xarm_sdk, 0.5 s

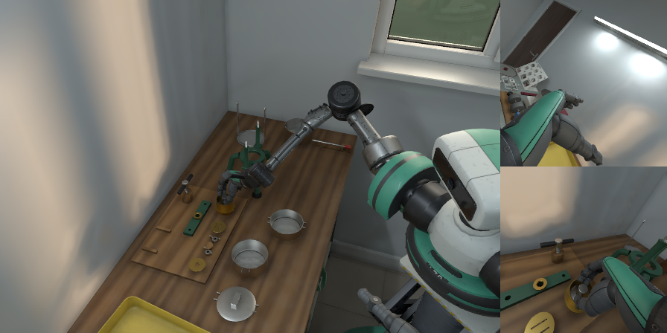R 390 -621 74, 35 -12 -93, -18 -98 6, 25, tips 15 27 124, 24 67 126, 7 67 125, -10 40 65, -22 39 58. L 569 103 539, 29 -96 -4, -95 -28 -15, 96, tips 15 12 123, 21 -106 124, 4 -106 125, -13 -107 122, -28 -104 102. Base. Camera 833 303 1068, -39 -66 -64, -86 51 0
right.set_servo_cartesian([389.6, -621.5, 73.6, 176.0, -21.5, -8.9])
right.set_gripper_position(222)
right.move_thumb(14.9, 27.2, 123.9)
right.move_index(23.8, 67.3, 125.7)
right.move_middle(6.8, 67.2, 125.5)
right.move_ring(-9.9, 40.0, 65.0)
right.move_little(-21.7, 38.9, 58.1)
left.set_servo_cartesian([568.8, 102.8, 539.2, -104.9, -81.1, -148.6])
left.set_gripper_position(850)
left.move_thumb(15.1, 12.0, 123.1)
left.move_index(21.1, -105.6, 124.2)
left.move_middle(4.0, -106.2, 125.3)
left.move_ring(-12.6, -106.9, 121.5)
left.move_little(-28.1, -104.4, 102.2)
base.move(0.0, 0.0, 0.0)

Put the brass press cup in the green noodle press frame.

right.set_servo_cartesian([389.4, -623.0, 95.6, 176.0, -9.1, 3.1])
right.set_gripper_position(648)
right.move_thumb(14.9, 1.6, 123.5)
right.move_index(23.8, 90.1, 125.8)
right.move_middle(6.0, 90.8, 125.6)
right.move_ring(-9.9, 40.0, 65.3)
right.move_little(-21.3, 38.9, 59.4)
left.set_servo_cartesian([568.9, 102.7, 539.2, -104.9, -81.1, -148.6])
base.move(0.1, 0.0, 0.0)
